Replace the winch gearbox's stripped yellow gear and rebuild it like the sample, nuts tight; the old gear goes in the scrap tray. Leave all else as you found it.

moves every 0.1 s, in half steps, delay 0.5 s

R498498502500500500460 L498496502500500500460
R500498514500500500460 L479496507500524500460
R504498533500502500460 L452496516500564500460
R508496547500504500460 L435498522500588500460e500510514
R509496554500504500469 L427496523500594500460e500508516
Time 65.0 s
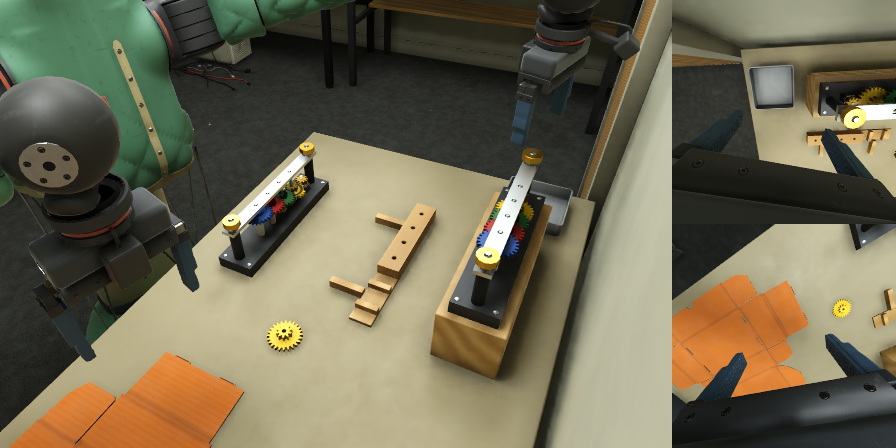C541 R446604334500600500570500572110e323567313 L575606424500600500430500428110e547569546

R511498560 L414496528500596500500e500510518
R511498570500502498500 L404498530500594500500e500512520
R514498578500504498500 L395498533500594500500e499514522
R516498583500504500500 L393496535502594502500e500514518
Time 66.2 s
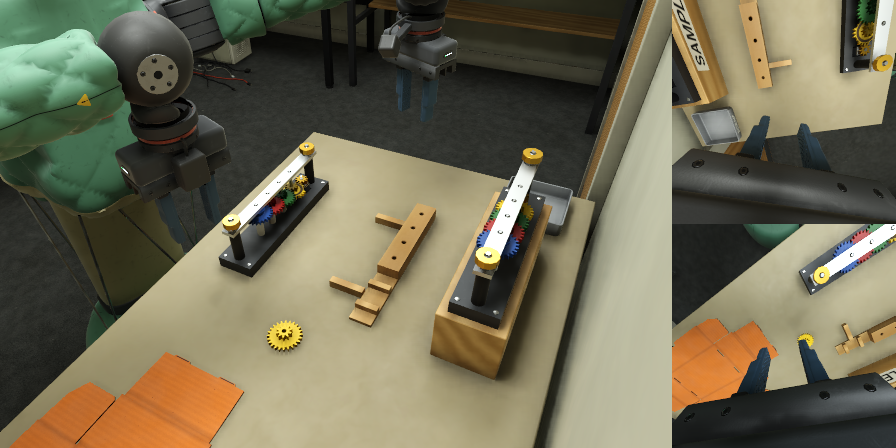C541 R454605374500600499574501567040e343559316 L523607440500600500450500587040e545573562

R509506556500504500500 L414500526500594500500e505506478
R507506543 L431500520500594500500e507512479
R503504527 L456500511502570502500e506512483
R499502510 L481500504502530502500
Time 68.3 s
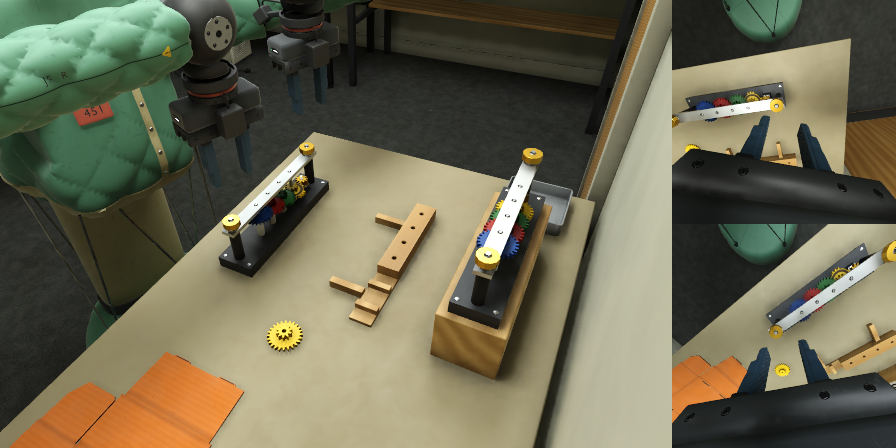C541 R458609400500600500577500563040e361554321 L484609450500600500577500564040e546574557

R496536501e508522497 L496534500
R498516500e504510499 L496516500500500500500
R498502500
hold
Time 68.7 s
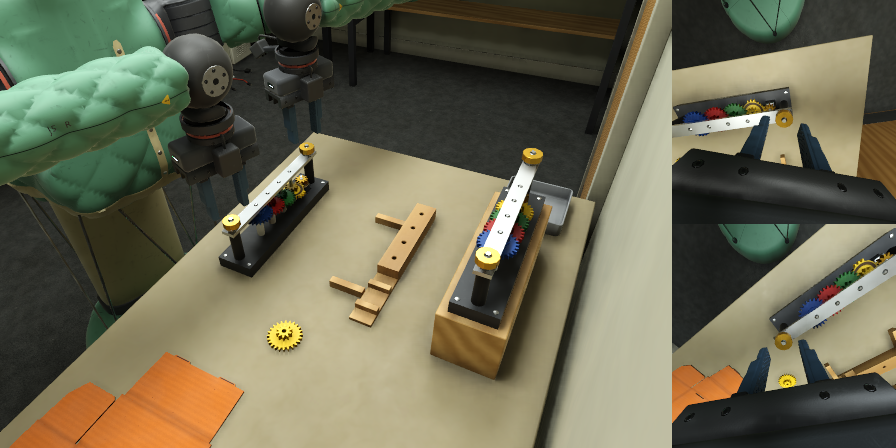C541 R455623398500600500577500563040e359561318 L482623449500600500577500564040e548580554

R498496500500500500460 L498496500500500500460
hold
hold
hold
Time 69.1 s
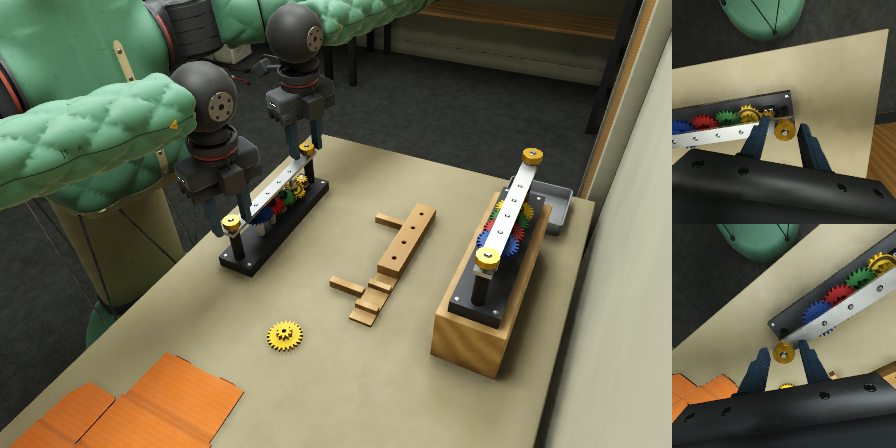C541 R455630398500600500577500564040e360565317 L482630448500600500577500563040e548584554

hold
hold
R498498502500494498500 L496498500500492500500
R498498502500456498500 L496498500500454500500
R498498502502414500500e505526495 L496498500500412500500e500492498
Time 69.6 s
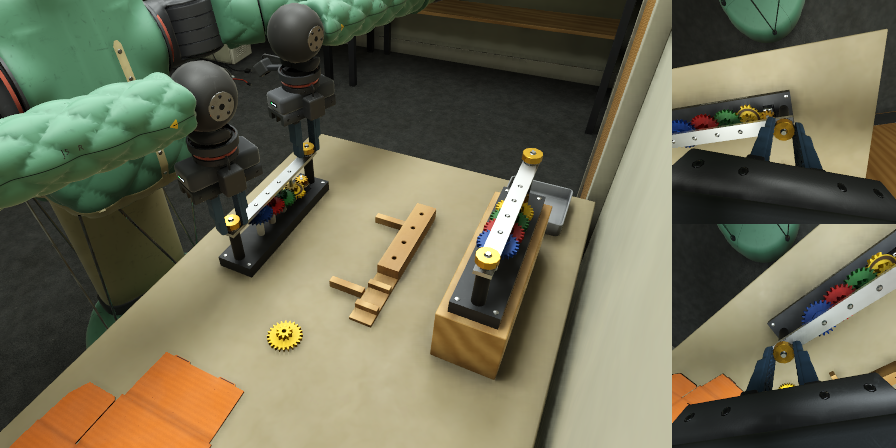C541 R455630398500600500577501564025e360565317 L482630449500600500577500563025e548584554

R498498502502398500500 L496498500500394500500
R496498500500394500500 L496498500500390500500e498490498
R496498500500398500500 L496498500500392500500
R496498500500396500500e503526494 L496498500500392500500
R496498500500394500500 L496498500500390500500
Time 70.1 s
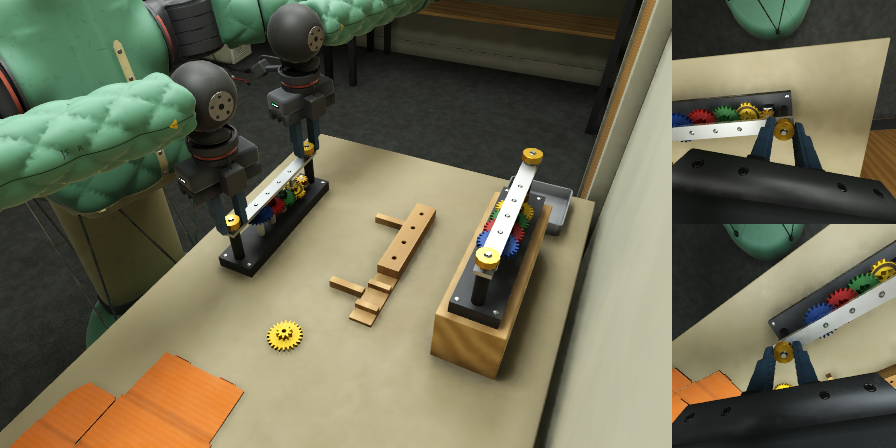C541 R455630398500600499568500574025e360566317 L482630449500600500567500574025e548584554

R496498500500396500500 L496498501500392500500e498488500
R496498500500396500500 L496496501500390500500
R496498498500396500500e506524499 L496498501500392500500
R496498498500394500500 L496496501500390500500
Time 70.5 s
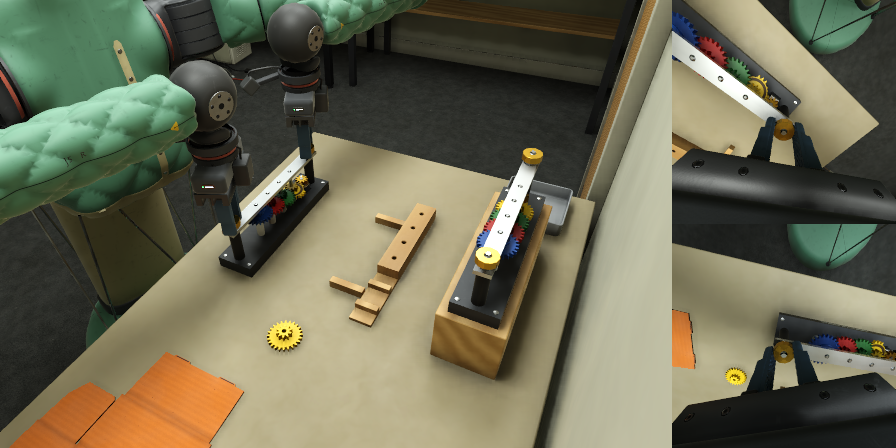C541 R455630398500600500496500600025e361571316 L482630448500600500492500600025e548581555

R498498498500394500500 L496496501502390500500e500492498
R498498498500394502500 L496496501502390500500
R498498498500394500500e506522499 L494496501500390500500e498486500
R498498498500396500500 L494496503500390500500
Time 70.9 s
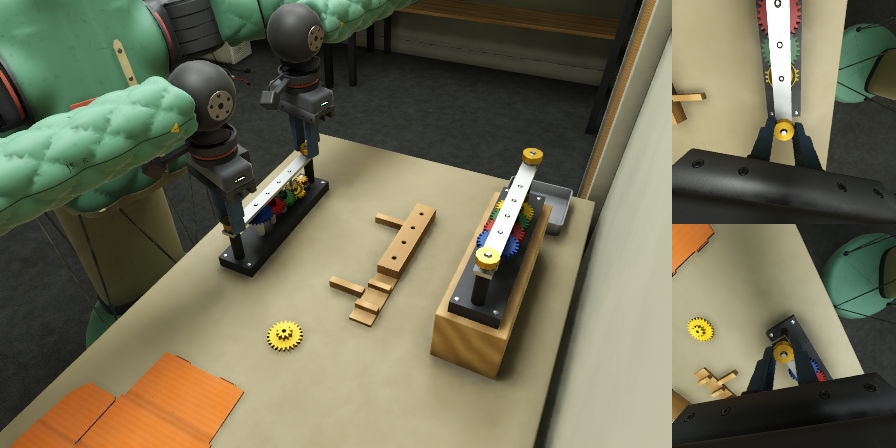C541 R455630399500600500426500567025e361576315 L482630448500600499421500561025e547578555

R498498498500396500500 L494496501500390500500
R498498498500394500500e508522499 L494496501500390502500e498492500
R500498498500398500500 L494496501500394502500
R500498498500396500500 L492496501500392502500e498490498
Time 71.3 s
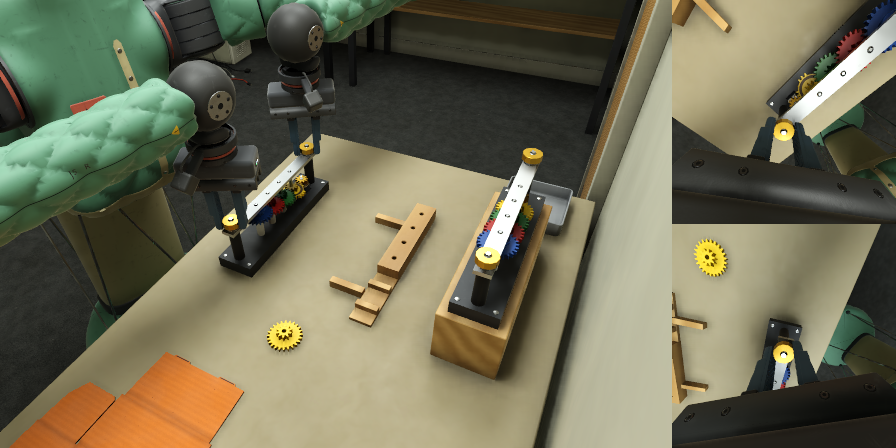C541 R455630399500600500400500493025e362580314 L482630448500600500402500483025e547575556

R500498498500396500500 L492496501500392502500e498488500
R500498498500394500500 L492496501500390502500e496486498
R500498500500404498500 L492496501500400502500e498490500
R500498500500438498500 L492496499500436502500
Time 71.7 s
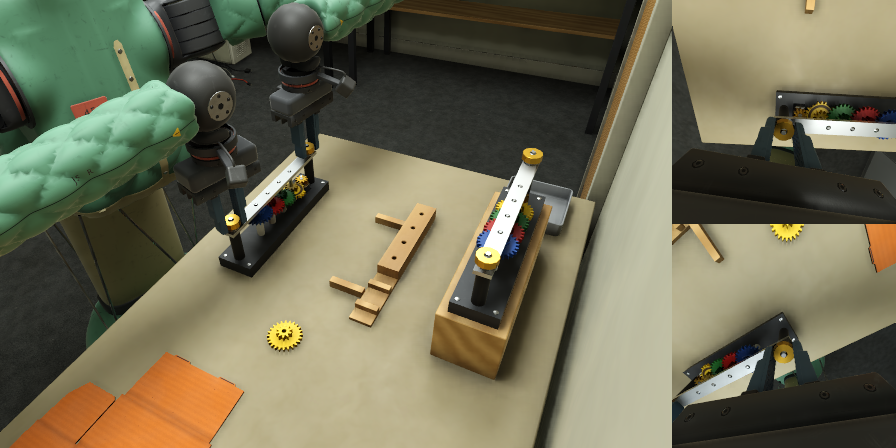C541 R455630399500600500436500423025e362584314 L482630448501600500447500415025e546572556

L492496499500478500500
hold
hold
R500498500500500498510 L492496499500502502510
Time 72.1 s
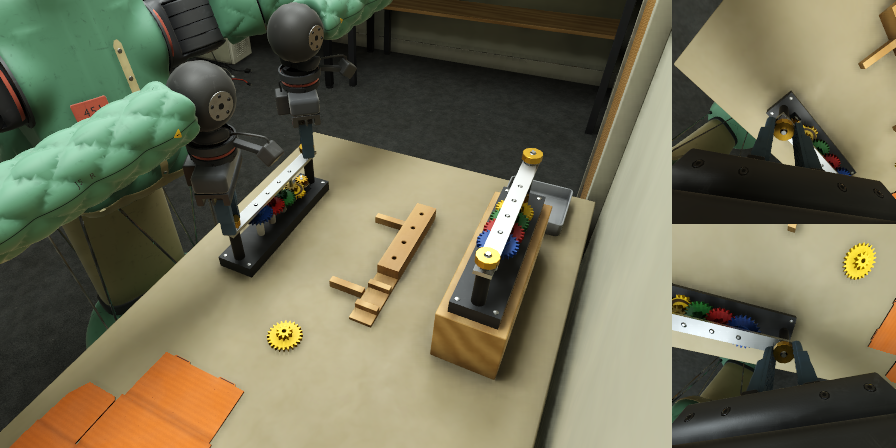C541 R455630398500600500509500400025e363587314 L482630449501600500526500403025e545569557

hold
hold
L498498500
R498498500500510500500 L500498500500508500500
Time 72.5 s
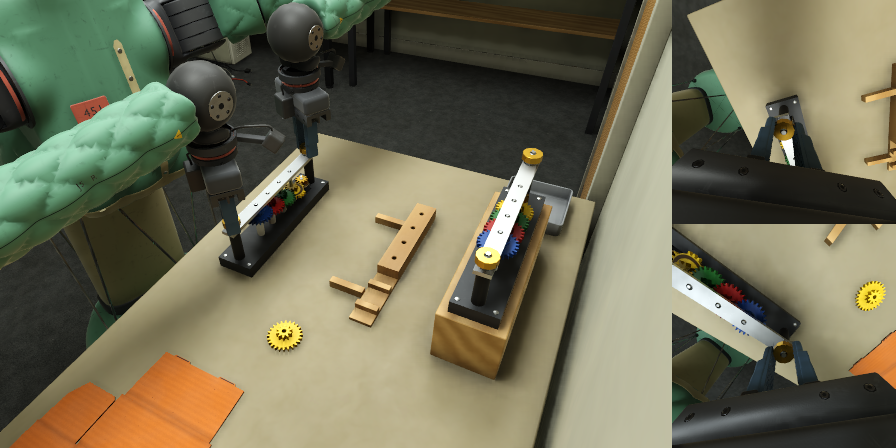C541 R455630398500600500536500407025e363589314 L482630449501600500553500415025e545567557

R498498502500548500500e500494500 L498498502500546500500
R498496502500588500500 L496496501498588500500
R498496500500606500500 L496496500498608500500
R498498500500608500500e498486500 L498498500500608500500e505518495
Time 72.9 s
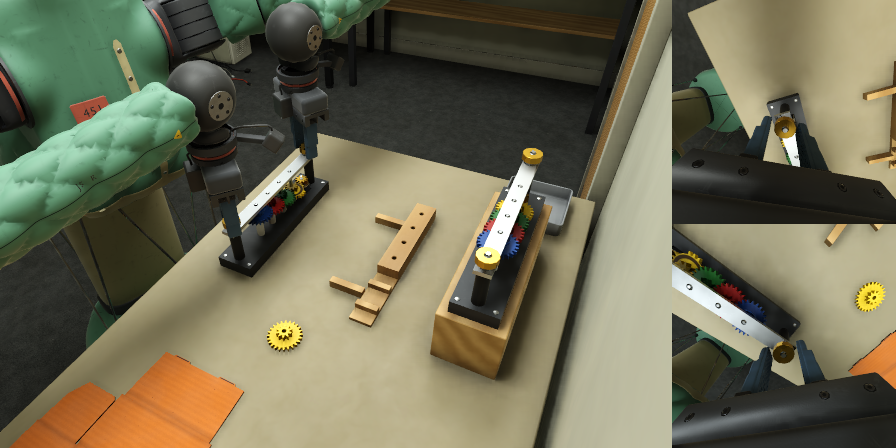C541 R455630398500600500536500407035e363589314 L482629448500600500552500415035e545567556

R496498500500612500500 L498498500500612498500
R496496500500610500500 L498498500500610498500e505516493
R498496500500608500500 L498498500500608500500
R498498500498610500500e500484502 L498496500500610500500e503514492
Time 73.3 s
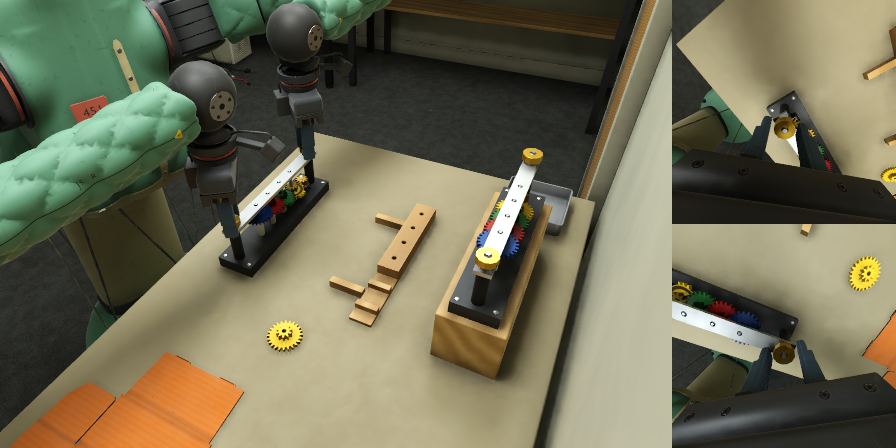C541 R455630398500600500501500400035e363587314 L482629449500600500520500402035e545569557

R498498502498610500500 L498498500500610500500
R498496502500608500500e500484502 L496496500500608500500
R498498500500608498500 L496498500500608498500
R496496500500610498500 L496498500500610498500e505514493
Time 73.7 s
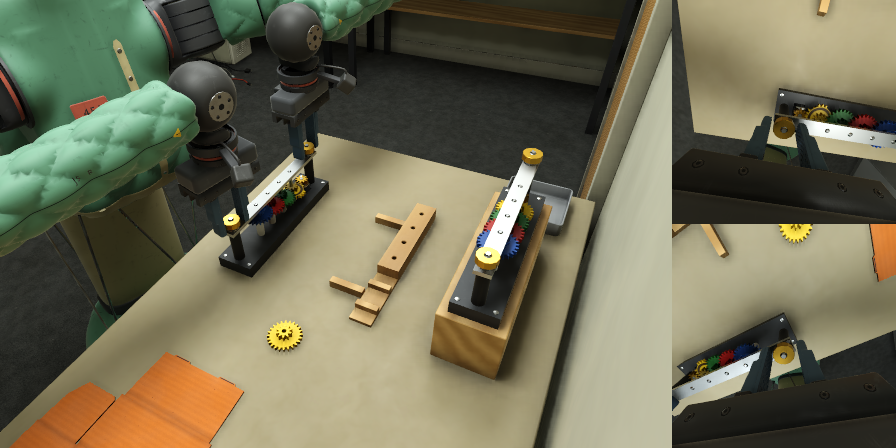C541 R455630398500600500427500432035e362583314 L482630449500600500441500420035e546572556

R496498500500612500500 L498496500500612500500
R498498500500608500500e502482502 L498496502500608500500e500514496
R498498502500610500500 L498498502500610500500
R498496502500608500500 L498496500500608500500
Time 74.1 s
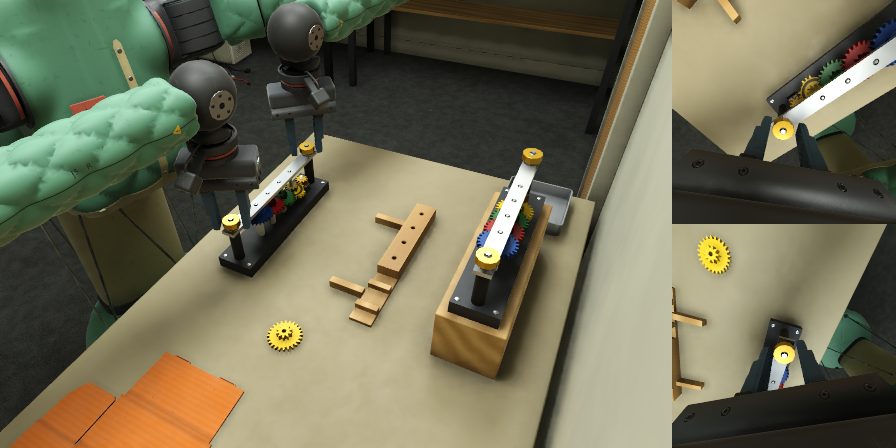C541 R455630398500600500400500508035e362579315 L482629448500600500400500490035e547576556

R498496500500610498500e498484504 L496498500500610500500e505514493
R498498500500610498500 L496498500500610498500
R496496500502608500500e500482504 L496496500498608498500
R498496500502610500500 L498498500500610500500
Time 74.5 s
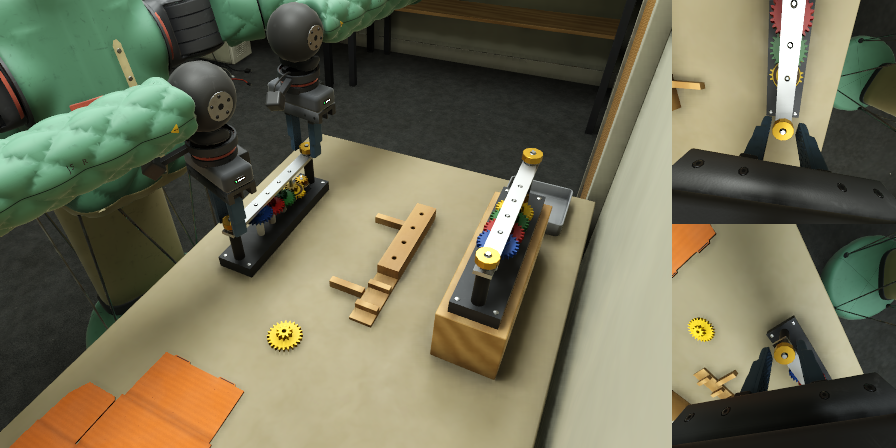C541 R455630398500600500440500580035e361574315 L482630448500600500426500568035e547578556

R498498500500610500500e500480504 L498498502500610500500e502514496
R498498502500608500500 L498498500500608500500
R496496501500610498500 L498496500500610500500
R496498500500608498500e497478506 L498498500500608500500e500516496
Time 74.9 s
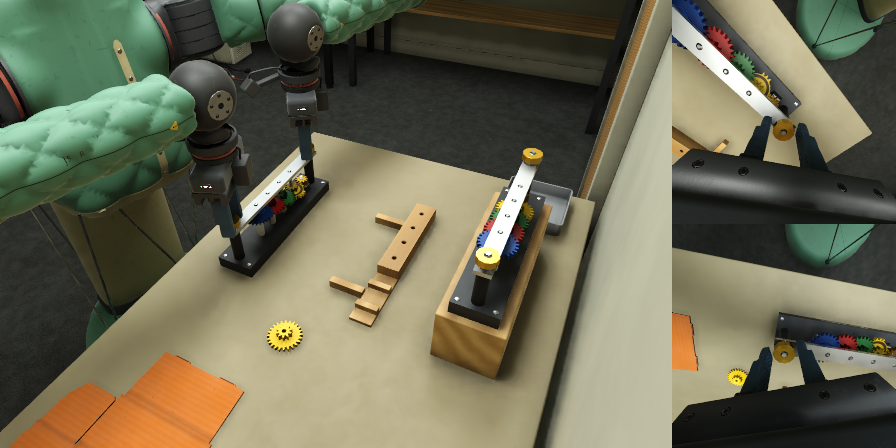C541 R455630398500600499519500598035e361569316 L482629448500600500501500600035e548581555

R498498500500608500500 L498498500500608500500
R498496500500602500500 L496496500500602500500
R498496500500562500500 L496496500498562500500e500508496
L498498500
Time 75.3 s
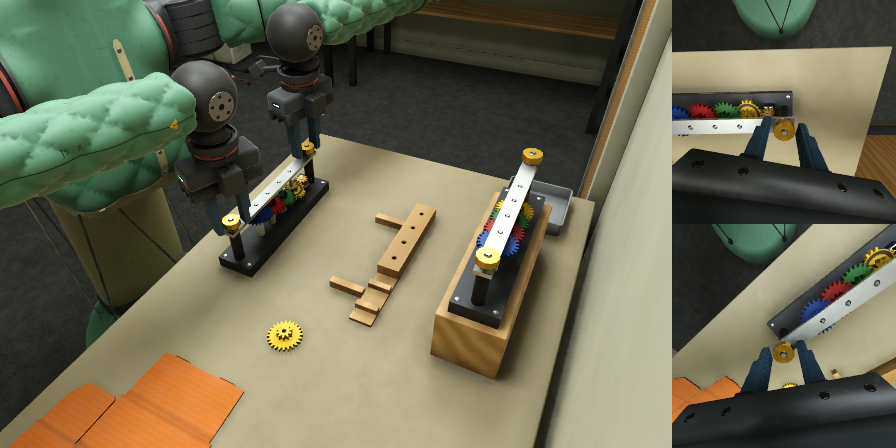C541 R455630398500600500586500551035e360564317 L482629449500600500575500566035e548584554

L498498502500502500500
R496498500500500500500
hold
R498498500500500500465 L498496500500500500465
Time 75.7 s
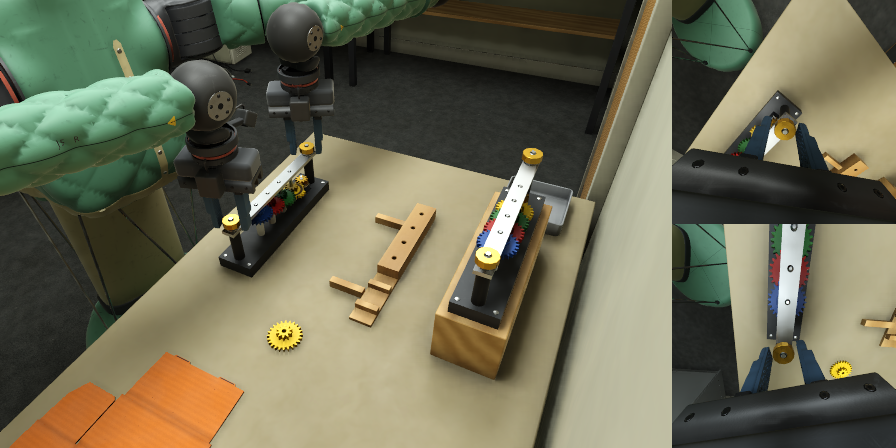C541 R455630398500600500596500473035e359558318 L482629449500600500600500491035e548587553

hold
hold
hold
hold
hold
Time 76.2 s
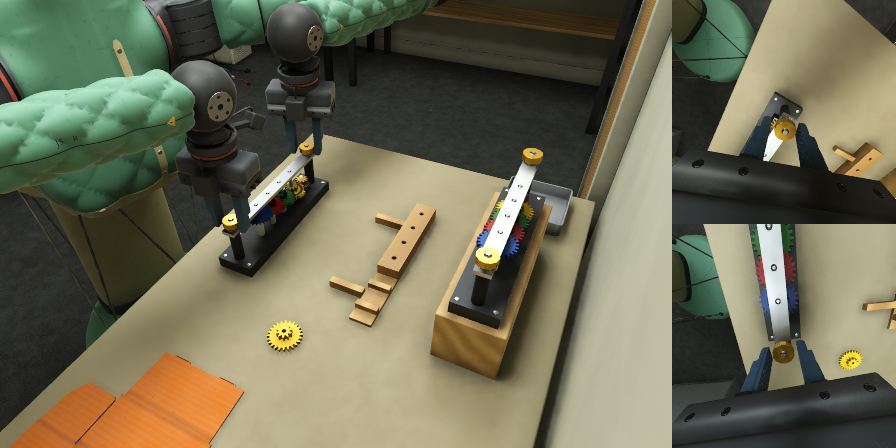C541 R455630398500600500593500464035e359558319 L482630449500600500598500482035e548586554

R498496500500492498500 L494498499500492500500
R498496500500454498500e502514496 L494498499500454500500
R498496500500412498500 L494498499500412500500
R498496500500392498500 L494498499500392500500e500490500
R498496500500388498500 L494496499500388500500
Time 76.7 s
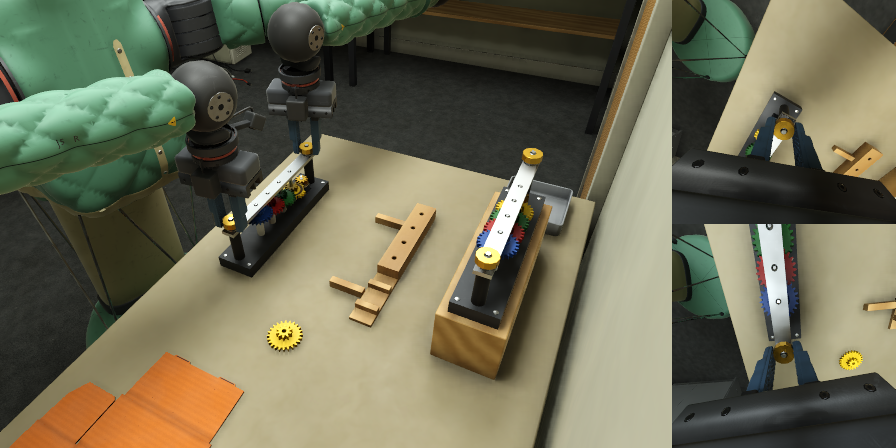C541 R455630398499600500593501464025e359558319 L482630449500600500598500482025e548586554

R498496500500392498500e507530495 L494496499500390500500
R498496500500390500500 L494496499500388500500
R498496500500390500500e507530495 L494496499500388500500e502490498
R498496500500390500500 L494496499500388500500
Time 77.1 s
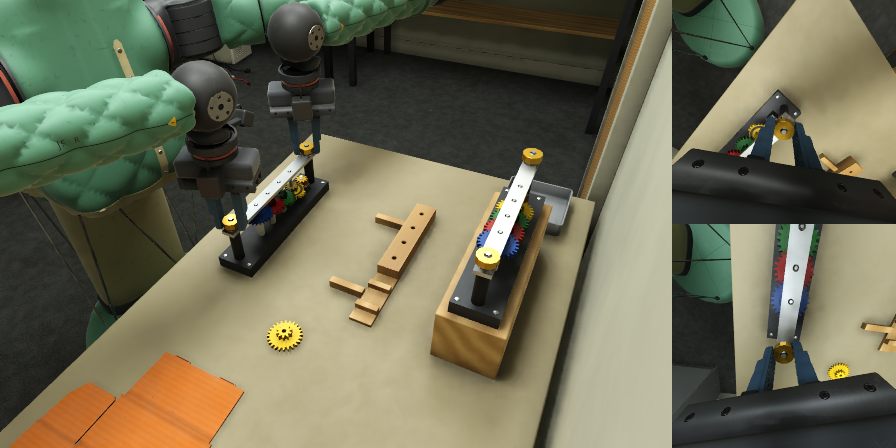C541 R455630398499600500600501497025e359560318 L482630449500600500599500515025e548586554

R498496500500392500500e507528495 L494496499500390500500e499488496
R498496500500392500500 L494496499500390500500
R498496500500388500500e508526497 L494496501500388500500
R498496500500390500500 L494496501500390502500
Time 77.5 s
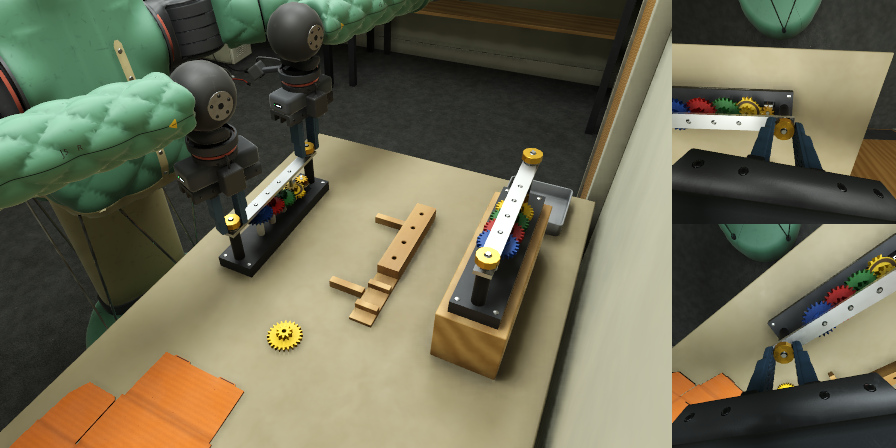C541 R455630398500600500560500580025e360567316 L482629449500600500545500589025e548582555

R498496500500392500500 L494496501500390502500e498488502
R498496500500392500500 L494496501500390500500
R498496500500390500500e504522497 L494496501500388500500
R498496498500390500500 L494496501500388500500
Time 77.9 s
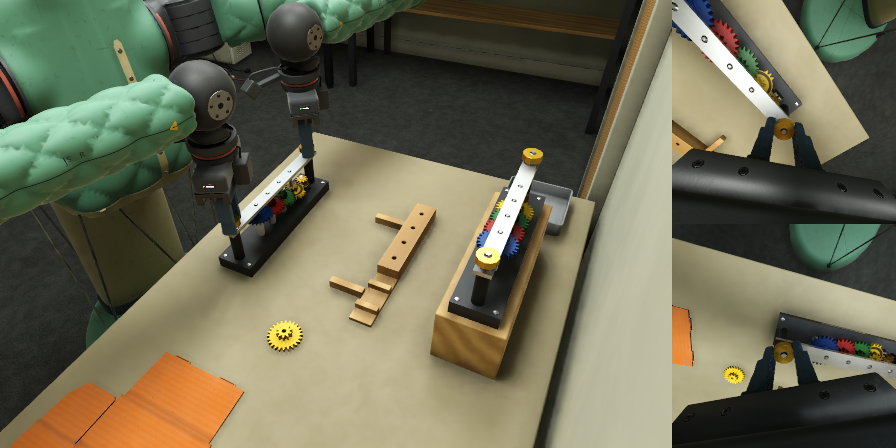C541 R455630398500600500492500600025e361571315 L482629448500600500474500596025e547580555

R498496498500390500500 L494496501500390500500e500490500
R498496498498390500500 L494496501500388502500
R498496498498390500500e508522499 L494496501500390502500e498490502
R498496498498392500500 L494496501500390500500
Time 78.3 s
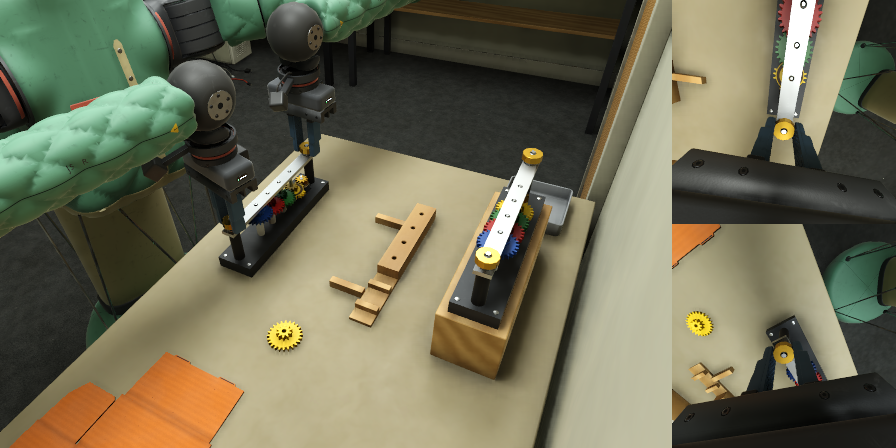C541 R455630399500600500421500561025e361576315 L482629448500600500411501546025e547577555

R498496498498390500500 L494496501500388500500
R498496498498392500500e508520499 L494496501500390502500e498490502
R498496498498388500500 L494496501500388502500
R500496500498388500500e508520499 L494496501500388500500
